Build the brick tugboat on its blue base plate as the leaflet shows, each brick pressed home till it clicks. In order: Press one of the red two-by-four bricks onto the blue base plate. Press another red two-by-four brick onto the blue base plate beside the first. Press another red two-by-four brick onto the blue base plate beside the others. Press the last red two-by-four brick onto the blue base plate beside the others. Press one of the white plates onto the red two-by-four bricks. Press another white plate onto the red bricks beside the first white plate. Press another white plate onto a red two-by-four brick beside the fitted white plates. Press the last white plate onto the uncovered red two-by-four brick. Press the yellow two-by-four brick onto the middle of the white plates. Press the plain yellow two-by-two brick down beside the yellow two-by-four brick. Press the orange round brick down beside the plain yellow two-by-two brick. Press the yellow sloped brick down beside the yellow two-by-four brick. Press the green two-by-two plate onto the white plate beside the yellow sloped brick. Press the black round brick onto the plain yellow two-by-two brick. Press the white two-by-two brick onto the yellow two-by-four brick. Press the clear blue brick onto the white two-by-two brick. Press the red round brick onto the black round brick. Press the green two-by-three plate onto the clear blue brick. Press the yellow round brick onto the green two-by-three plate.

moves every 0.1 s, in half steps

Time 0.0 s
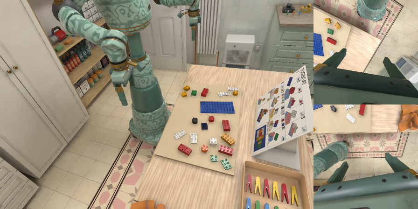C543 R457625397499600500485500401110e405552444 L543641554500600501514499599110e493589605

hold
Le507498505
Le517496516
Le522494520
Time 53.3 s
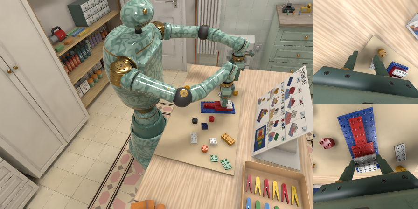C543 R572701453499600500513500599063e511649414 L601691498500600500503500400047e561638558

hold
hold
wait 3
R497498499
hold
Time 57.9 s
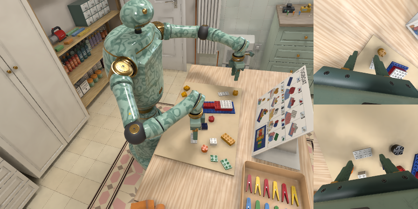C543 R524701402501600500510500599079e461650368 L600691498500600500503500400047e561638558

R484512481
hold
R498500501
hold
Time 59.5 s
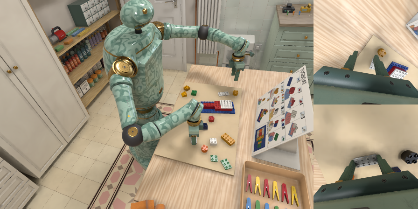C543 R523711400500600500510500600063e458654368 L601691498500600500503500400047e561638558

R500496500500500500490
R504474507500500500490
R515452519
R536456547
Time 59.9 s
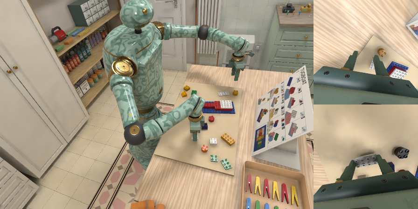C543 R526704403500600500510500600063e461652368 L600691498500600500503500400047e561638558

R555470571500502500500
R564482584
R566488587500502500500
R565490586
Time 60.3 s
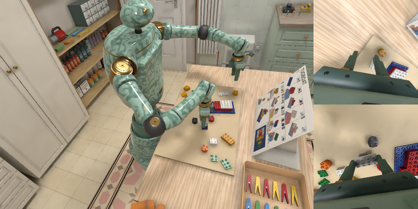C543 R540701422499600499511501599063e480652377 L601691498500600500503500400047e561638558

R567492585502502499500e581506564
R568492587e577506570
R568492587501502497500
R565494586
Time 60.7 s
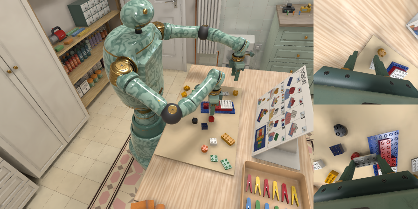C543 R555699441499600500512500599063e498652392 L601691498500600500503500400047e561639558

R560498581
R548504563501502497500
R533512541
R515510519
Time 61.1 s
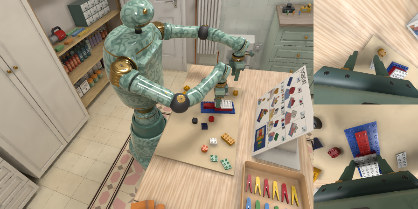C543 R564701453500600500513500599063e508652407 L601691498500600500503500400047e561639558

R503502505500500500500
hold
hold
R499508498
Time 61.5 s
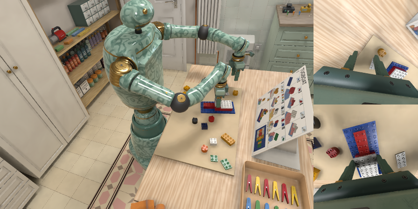C543 R564701453500600500513500599063e508652408 L601691498500600500503500400047e561639558

R499516498
R500514500
R503508501
R501504502
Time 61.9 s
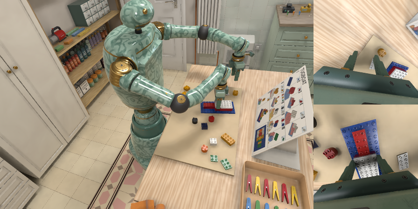C543 R565704453500600500513500599063e508653409 L601691498500600500503500400047e561639558

hold
R497502499
hold
R497506499
R499512498
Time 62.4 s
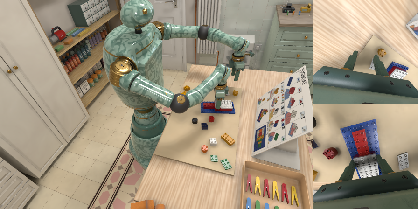C543 R565704453500600500513500599063e508654409 L600691498500600500503500400047e561639558

R500522500
R499530498
R499530498
hold
hold
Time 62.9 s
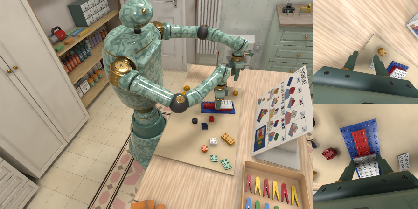C543 R565705453500600500513500599063e507654410 L600691498500600500503500400047e561639558

R499514498
R499502498500500500516
R499500498
hold
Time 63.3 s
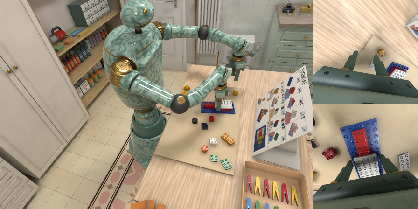C543 R565705453500600500513500599079e507654409 L601692498500600500503500400047e561639558

hold
R498494501 L496500497
R498484501 L487506489
R498472496500502500500 L473510478
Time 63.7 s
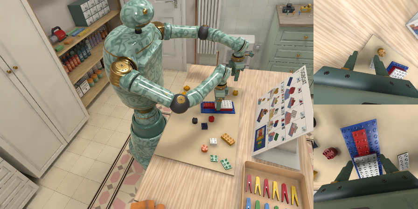C543 R565703453500600500513500599079e508653409 L600692497500600500503500400047e561639558

R499462476500510500500 L455516465
R499460451500520500469 L443524455
R499476428500528500500 L441528452
R499494417500534500500 L444530453
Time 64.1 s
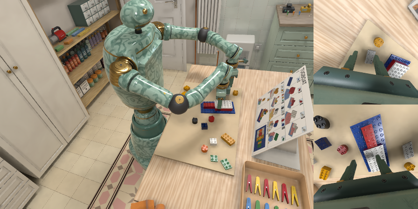C543 R565696443501600499527500596047e506649401 L588697488500600500503500400047e560642554

R499504415500536500500 L460528467
R498506413500536500500 L475524482
R498506413500536500500 L488512490
R499506417500534500500 L496502497
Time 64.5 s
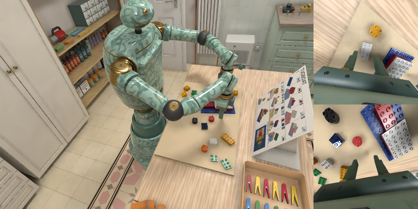C543 R565698424500600500553500585048e499648392 L582702482500600500503500400047e560645551

R500506414500536500500 L498500501
R499506415500536500500
R499506415500536500500
R498508418500534500500
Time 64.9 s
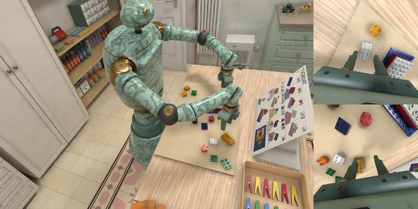C543 R565699405500600500574500567048e495647386 L582702482500600500503500400047e559645551

R499514433500528500500
R499518455500522500500
R499512476
hold
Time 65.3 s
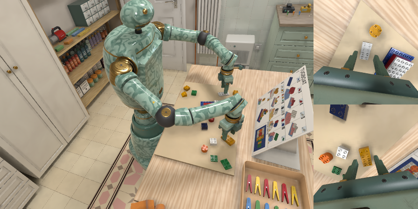C543 R565702394500600501584500554048e493648385 L582702482500600500503500400047e560645551

hold
hold
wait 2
R499498503
hold
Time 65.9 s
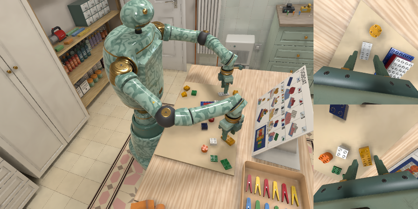C543 R565702394500600500584500554048e493648385 L582702482500600500503500400047e559645551

R501498502
hold
R498498501500502500500
L498502501
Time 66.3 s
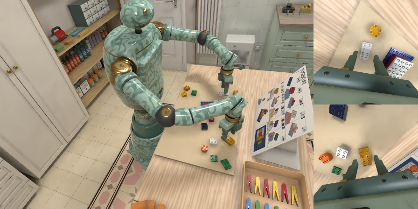C543 R565702394500600500584500554048e493648385 L582702482500600500503500400047e559645551

L498516501500498500500
L499532503
L499536503498498501500
L498528501
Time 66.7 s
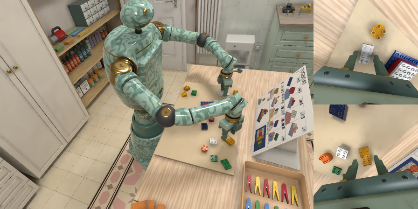C543 R565702394500600500584500554048e493648385 L582709483500600500505500400047e559648551

L500516500
L499508498
hold
hold
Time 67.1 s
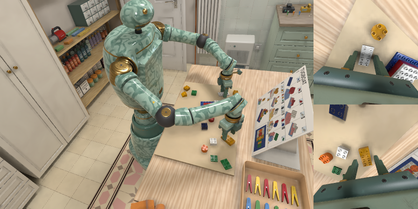C543 R565702394500600500584500554048e493648385 L582711483500600500505500400047e558650550

L499498503500500500460
L499498503500500500460
L500498500502500499469
hold
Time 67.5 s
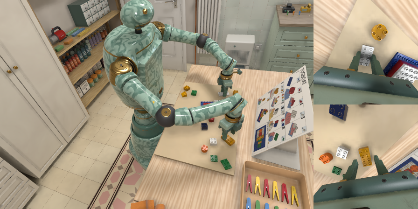C543 R565702394500600500584500554048e493648385 L582710483500600500505500400030e558650550

L497496499
L493476495500502500500
L484454486500504500500
L462448466498508501500
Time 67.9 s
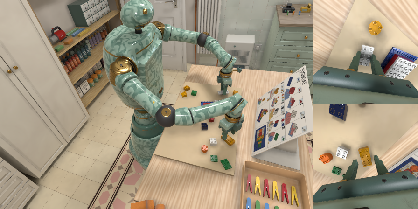C543 R565702394500600500584500554048e493648385 L580704480500600500503500400030e559647550

L442454445500512500500
L431468432500512500500
L427482430500512500500
L426492432500512500500
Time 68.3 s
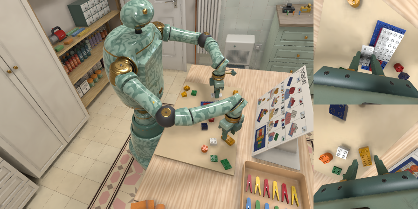C543 R565702394500600500584500554048e493648385 L567698467500600500494500400030e559643539

L429500433500512500500
L444508448498510501500
L462514466498506501500
L484510486
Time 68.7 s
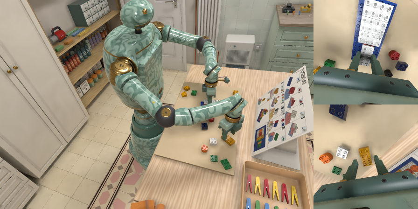C543 R565702394500600500584500554048e493648385 L554700455500600500487500401030e556644527

L496504497
hold
hold
L498506501
